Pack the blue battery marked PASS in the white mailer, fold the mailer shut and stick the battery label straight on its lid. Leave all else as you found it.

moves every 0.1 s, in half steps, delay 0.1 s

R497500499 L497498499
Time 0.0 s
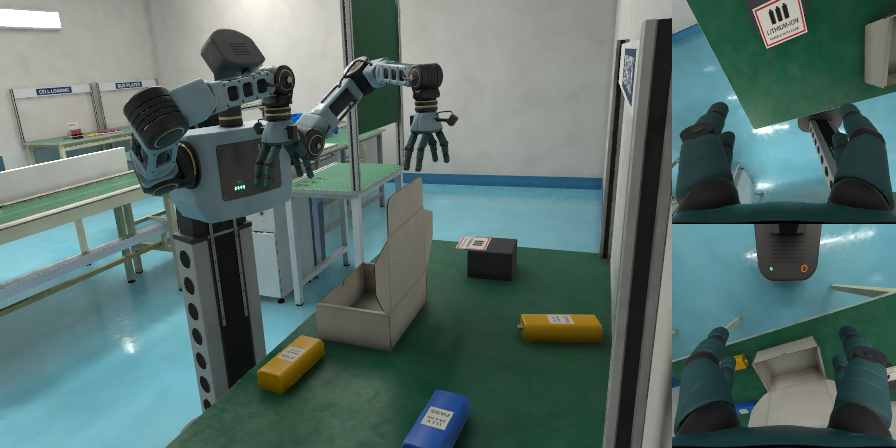C517 R460562556500600500570500571112t519434631i519566631m481566631r481434631e409519501 L552567601499600500430499429112t519566631i519434631m481434631r481566631e515510668

R497494499 L497492499
R497480499e500482500 L497478499e501480497
R496462501e500464500 L496462501e501462497
R496450501e500450500 L496450501e502450499
R496452501e502450499 L496452501e502450499
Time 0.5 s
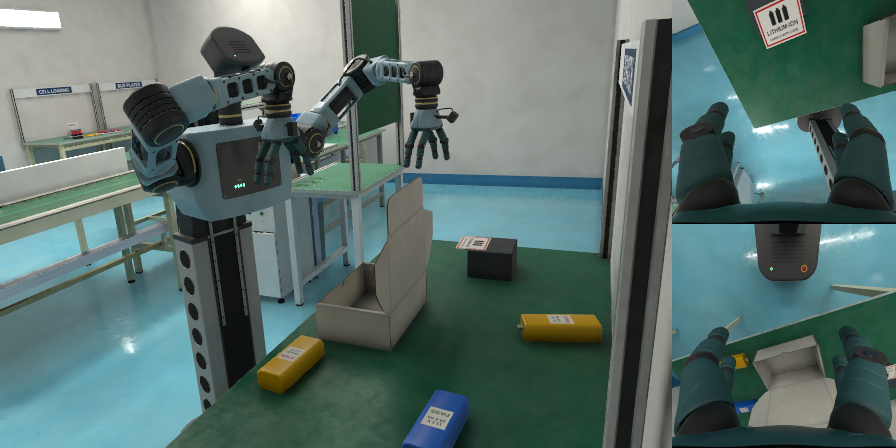C517 R460558556500600500570500571112t519434631i519566631m481566631r481434631e409514501 L552563601499600500430499429112t519566631i519434631m481434631r481566631e515505668

R497466499e502464499 L496464501e502462499
R497482499
hold
hold
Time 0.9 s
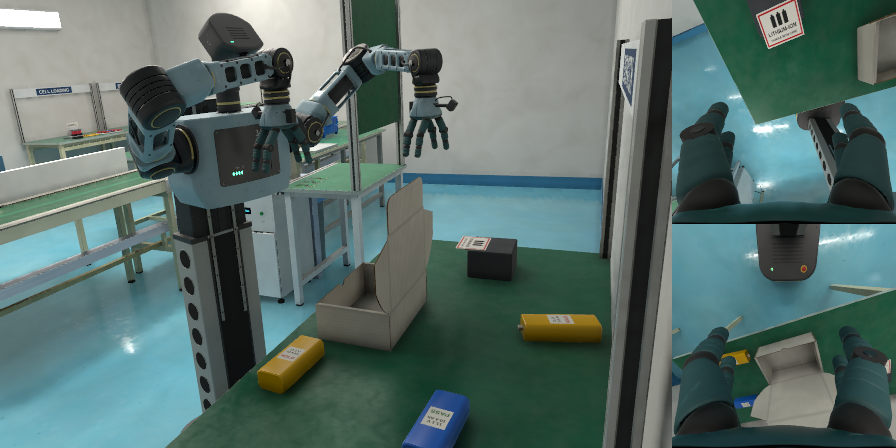C517 R460552556499600500570500571112t519434631i519566631m481566631r481434631e409509501 L552557601499600500430499429112t519566631i519434631m481434631r481566631e515500668

hold
hold
B504495505
B510485513
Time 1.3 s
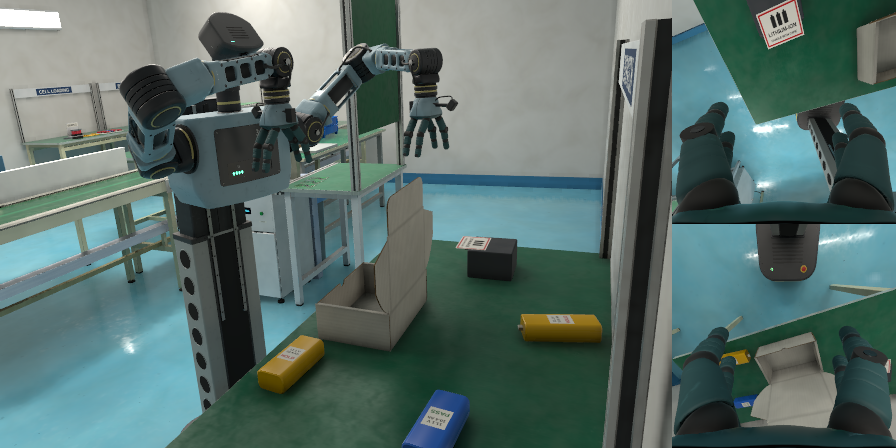C517 R461552556500600500570500572112t519434631i519566631m481566631r481434631e409509500 L552557601499600499430499428112t519566631i519434631m481434631r481566631e514500668

L498498497 B518474522
B525465530
B531458538
B535452543
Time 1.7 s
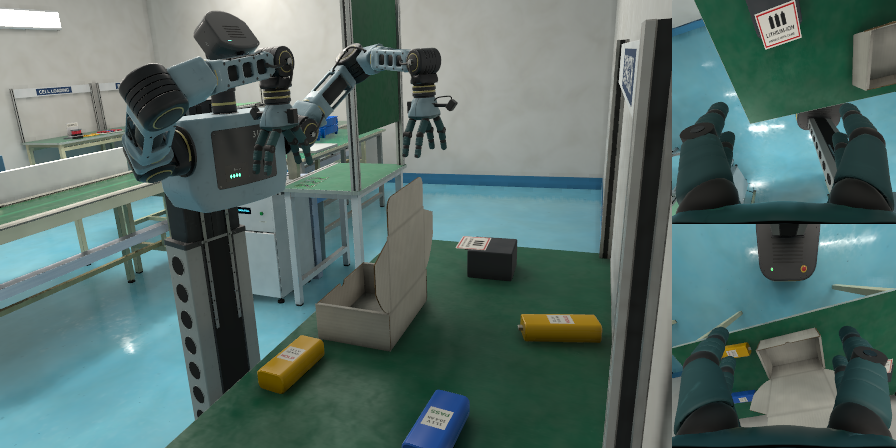C517 R462552543500600500564500577112t519434631i519566631m481566631r481434631e416509483 L550557596499600500436499423112t519566631i519434631m481434631r481566631e507500659

B538448546
B540447548
B540448548
B537451545
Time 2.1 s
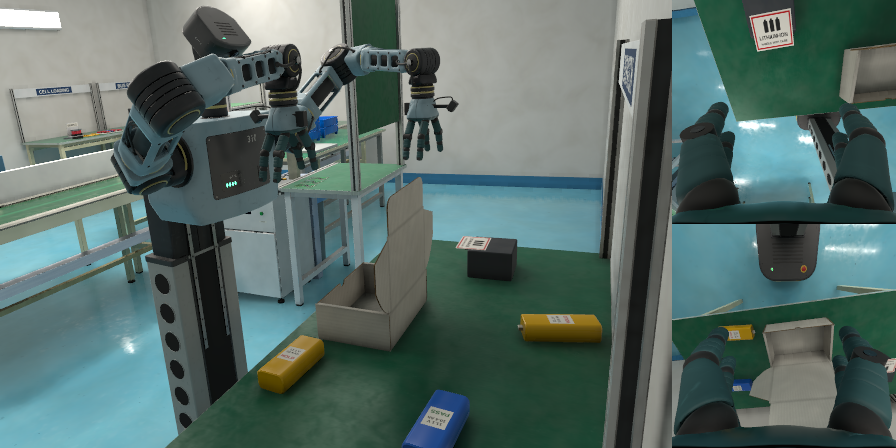C517 R468552523500600500552500585112t519434631i519566631m481566631r481434631e431509458 L548557587499600500448499415112t519566631i519434631m481434631r481566631e497500644

B533455540
B527462534
B521470526
B514480518
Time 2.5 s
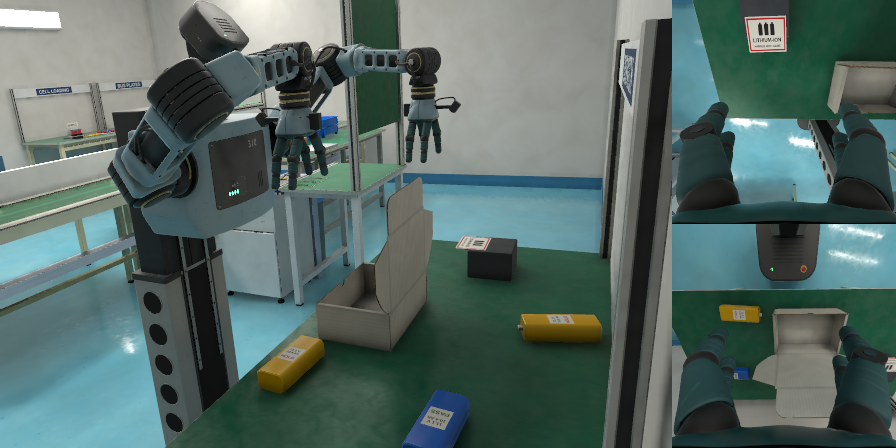C517 R475552508500600500543500590112t519434631i519566631m481566631r481434631e444509440 L547557580500600500457500410112t519566631i519434631m481434631r481566631e490500632

L498500507 B507491509
hold
hold
hold
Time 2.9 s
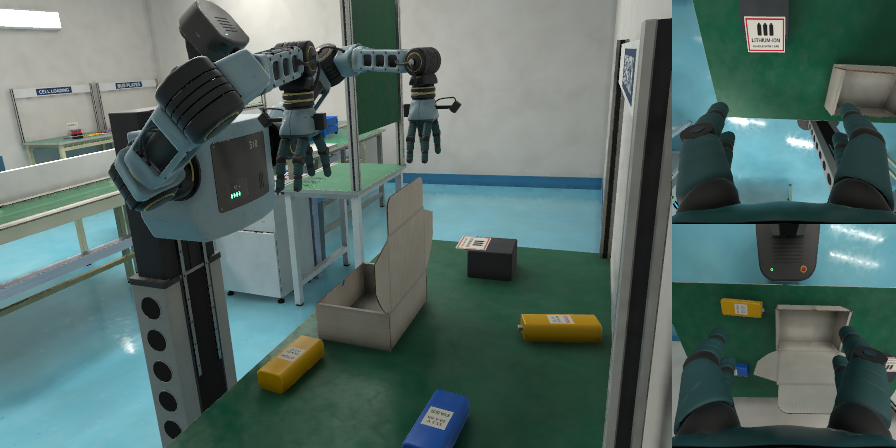C517 R476552507500600500542500591112t519434631i519566631m481566631r481434631e446509437 L547557580500600499458499409112t519566631i519434631m481434631r481566631e489500631

hold
hold
hold
hold
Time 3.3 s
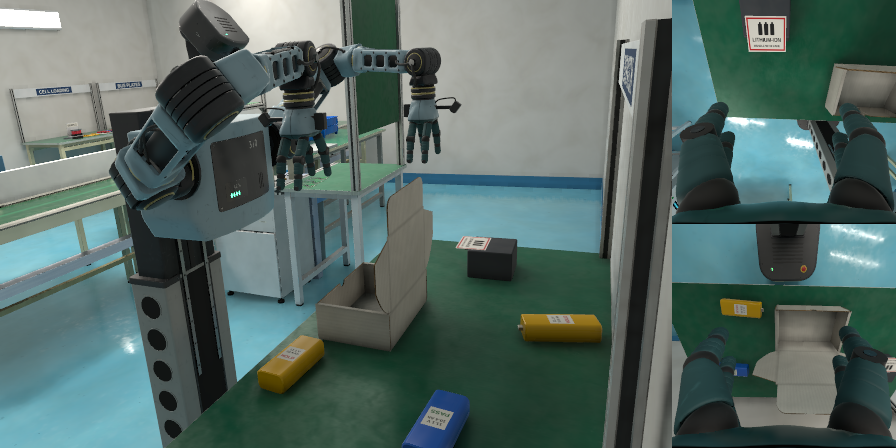C517 R476552506500600500542500591112t519434631i519566631m481566631r481434631e446509437 L547557580499600500458499409112t519566631i519434631m481434631r481566631e489500631

hold
R517510461503514495500t500509500i500491500m500491500r500509500
R537522417506530492500t500512500i500488500m500488500r500512500
R554534382508542490500t500511500i500489500m500489500r500511500
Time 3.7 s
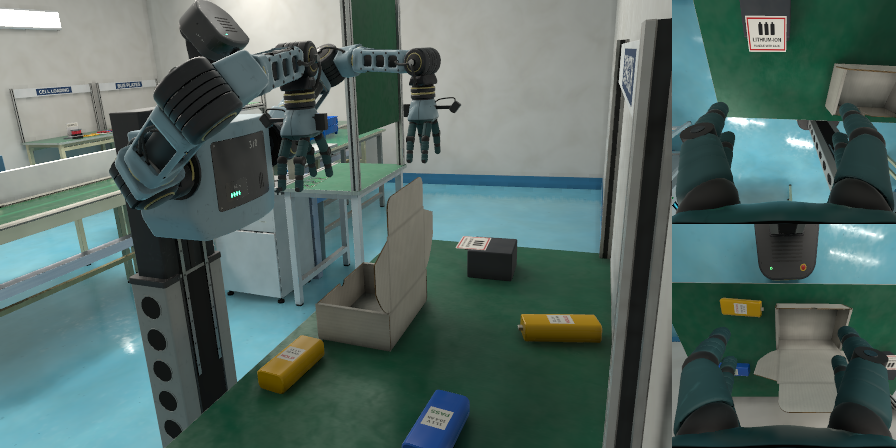C517 R479553502502600501548498588102t519441632i519559632m481559632r481441632e443512433 L547557581499600499458499409112t519566631i519434631m481434631r481566631e489500631

R558540373508546492500t500511499i500490499m500490499r500510499
R557544377506546492500t500507500i500493500m500493500r500507500e444544448
R558546381506548492500t500506501i500490501m500490501r500510501e448540457
R556550383505550495500t500504500i500496500m500496500r500504500e454538464
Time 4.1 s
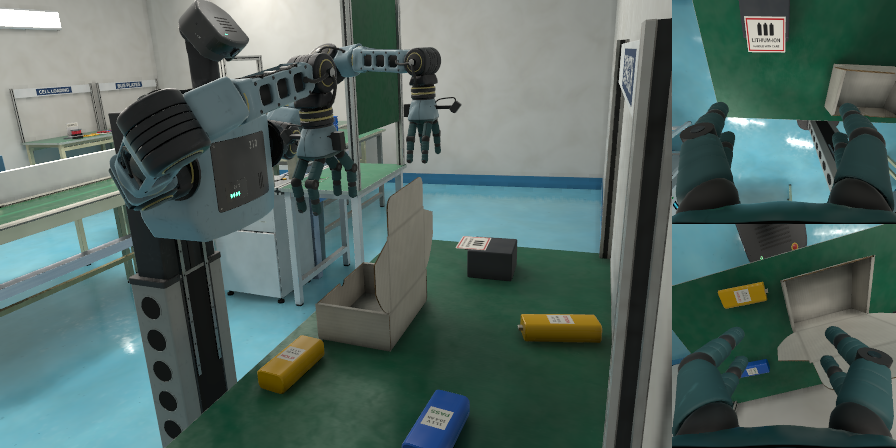C517 R489561481507600506569491572081t519452631i519549631m481549631r481451631e434520423 L547557580499600499458499409112t519566631i519434631m481434631r481566631e489500631

R556554381505552497500i500497500m500497500r500503500e464538472
R556560382506554499500t500512499i500483499m500483499r500517499
R556564383506556499500t500500499i500499500m500499500r500501500
R555568386504556501500t500498500
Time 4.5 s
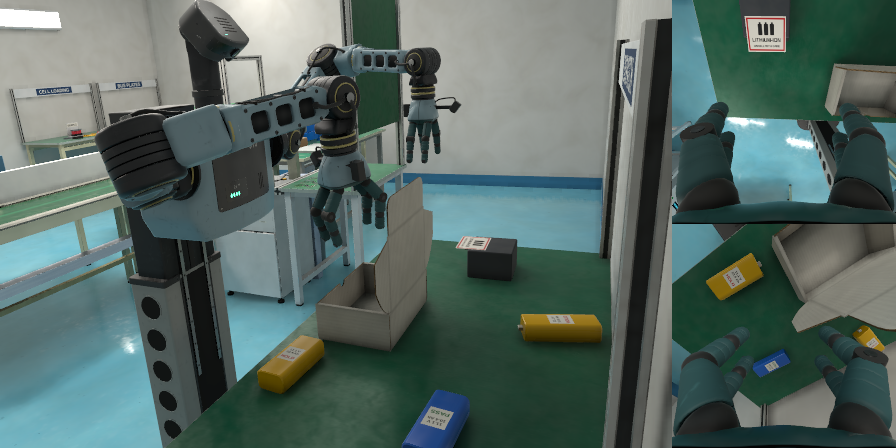C517 R499570461509599507588488547063t519460631i519539632m481539632r481461632e428526419 L547557580499600499458499409112t519566631i519434631m481434631r481566631e489500631

R554572390504558501500
R552576393503558503500i500504499m500504499r500496499
R551580395503560505500e521526503
R549586397501560506500e533522508
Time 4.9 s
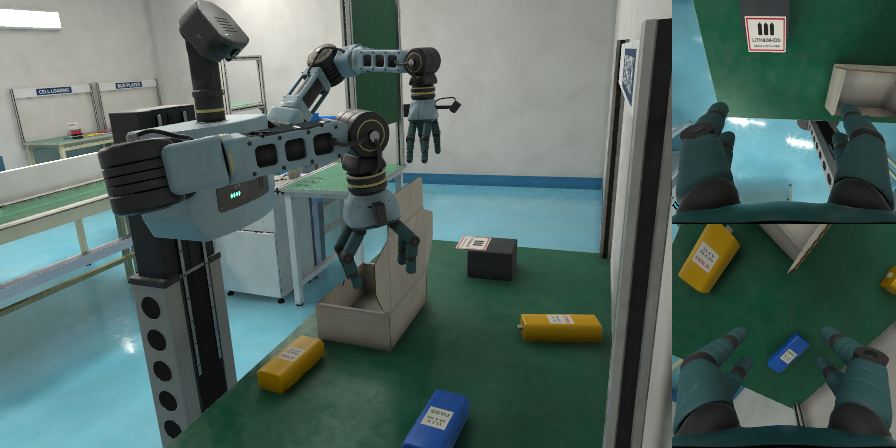C517 R509583443509599508598490515074t519455631i519545631m481545631r481455631e430532418 L547557580500600499458499409112t519566631i519434631m481434631r481566631e489500631

R550588399500562508500e543526514
R547592404498564509500
R547596406496564509500
R544600409494566510500
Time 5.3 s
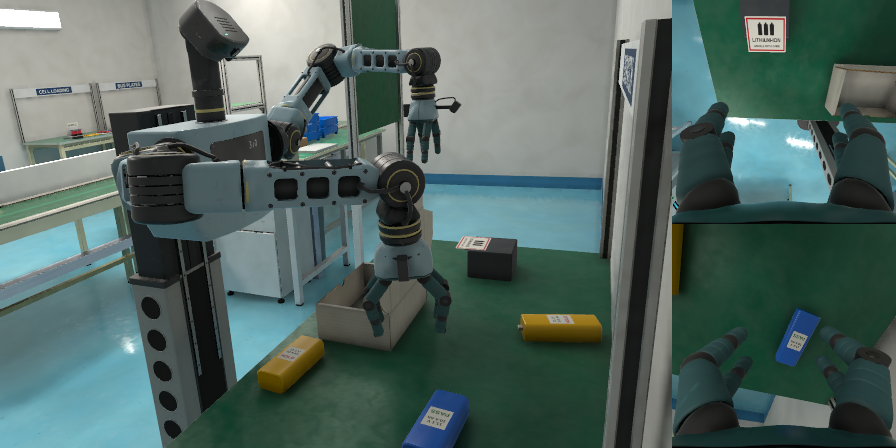C517 R517599426505600505598497478075t519454631i519545631m481545631r481455631e438537421 L547557580500600499458499409112t519566631i519434631m481434631r481566631e489500631

R541596416494562510500
R528570444494544508500
R512536472497524503500
R502510493
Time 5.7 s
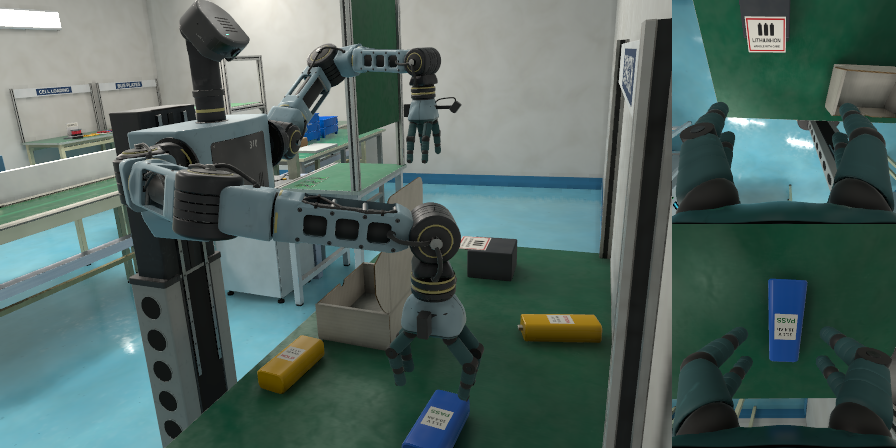C517 R522612415500600502588501452075t519454631i519545631m481545631r481455631e447544427 L547557580499600500458499409112t519566631i519434631m481434631r481566631e489500631

hold
hold
R498500500
R499518502498502500500
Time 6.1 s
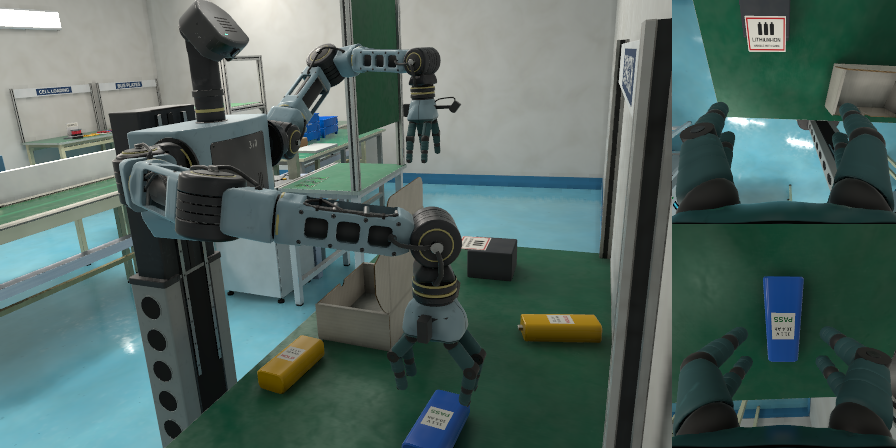C517 R522612415501600502587500451075t519454631i519545631m481545631r481455631e447544427 L547557580500600499458499409112t519566631i519434631m481434631r481566631e489500631

R499550504500504500500
R498576507500506500500
R497586505e516538517
R497578503
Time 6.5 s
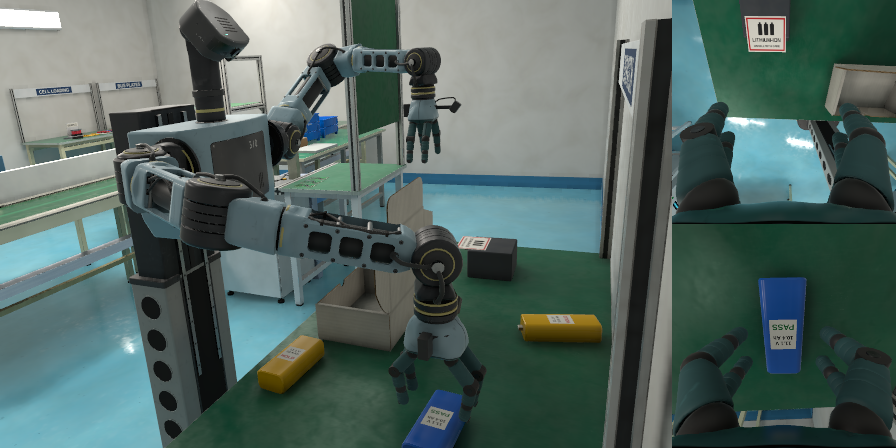C517 R523622416500600502586501449075t519454631i519545631m481545631r481455631e449549429 L547557580499600499458499409112t519566631i519434631m481434631r481566631e489500631

R499564502
R499544502
R498524500
hold
